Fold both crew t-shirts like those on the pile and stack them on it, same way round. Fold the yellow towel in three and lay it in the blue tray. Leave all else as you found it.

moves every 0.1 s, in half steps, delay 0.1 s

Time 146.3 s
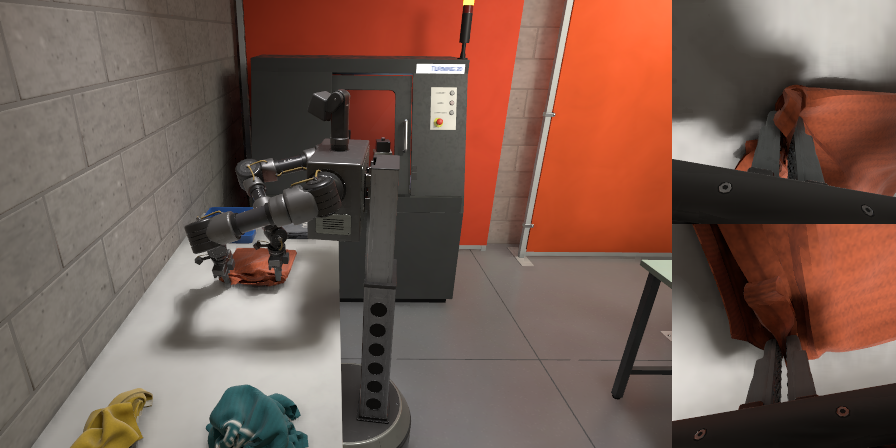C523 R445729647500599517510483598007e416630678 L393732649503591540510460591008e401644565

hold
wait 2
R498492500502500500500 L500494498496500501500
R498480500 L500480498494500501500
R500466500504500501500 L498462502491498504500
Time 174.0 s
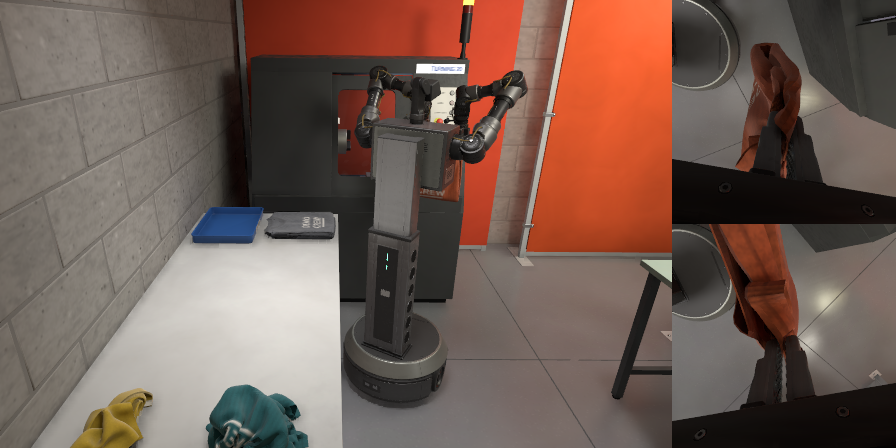C523 R661639826507599511554487583006e702551780 L616638854507599512555487583007e556553870

B500500508
B500500515
B500500521
L501502506 B501500527
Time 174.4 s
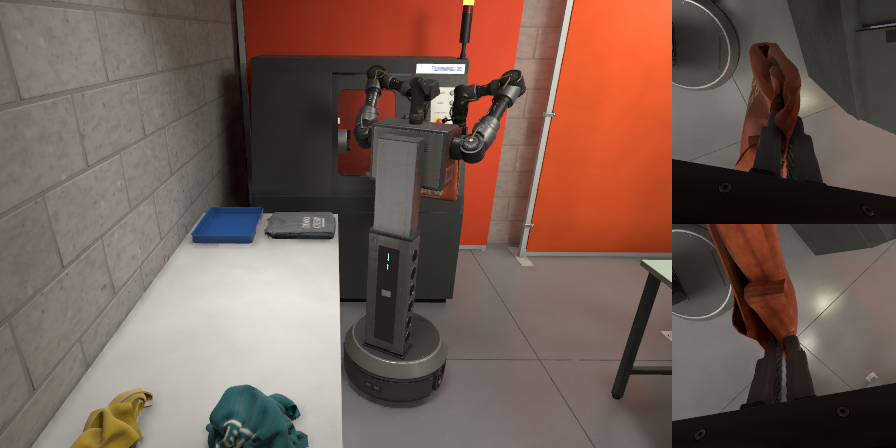C523 R658638828507599512552486584006e701551783 L612638854507599512552486584007e554553870

B502500533
R498500500 B502500539
L496498499 B502500544
B502500549
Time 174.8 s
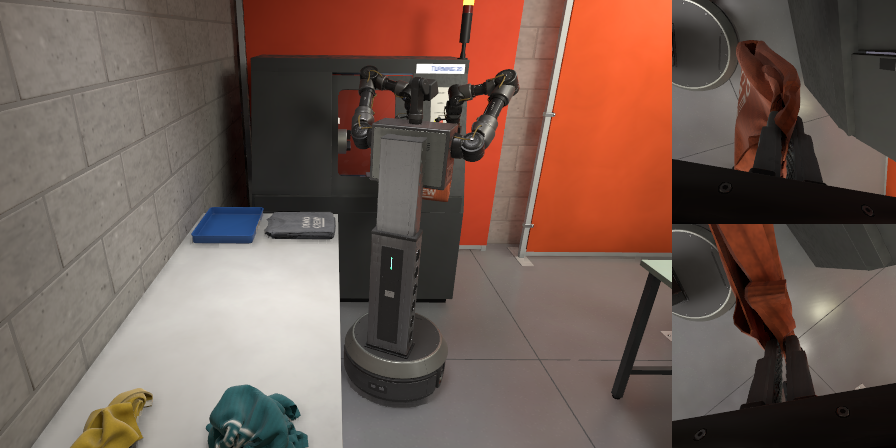C523 R651639836505599512543486589006e698551795 L603638857505599513544486589007e544553868

R498498500 B502500554
B502500560
B503500564
R498500498500498500500 L498498498 B504500569
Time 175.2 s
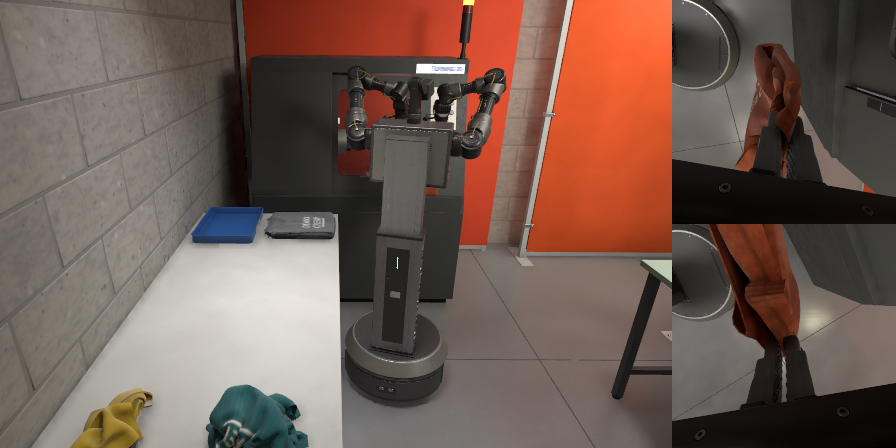C523 R636638846503599513528486595006e691551812 L586638860503599513529486595007e526553861

B504500571
R498500500 L498500498500498500500 B503500575
B503500579
B504500582
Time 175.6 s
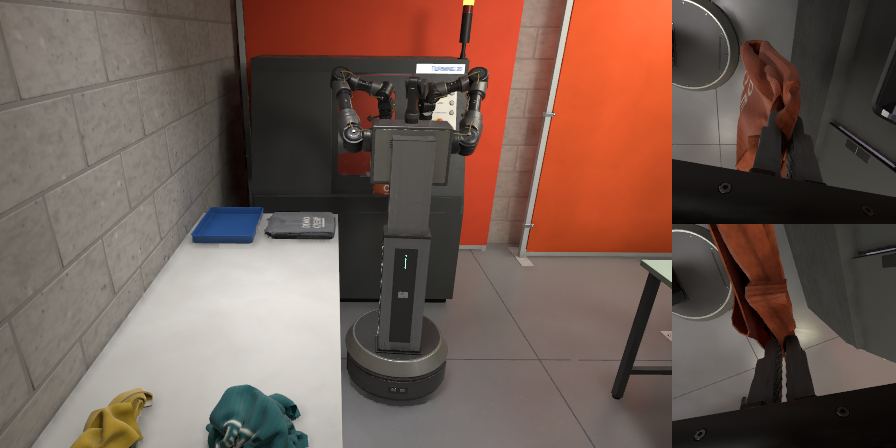C523 R616639857500599513507487599006e676552834 L563638859500599514508486599007e506553848

B504500585
L498498500 B504500586
B504500587
B504500588
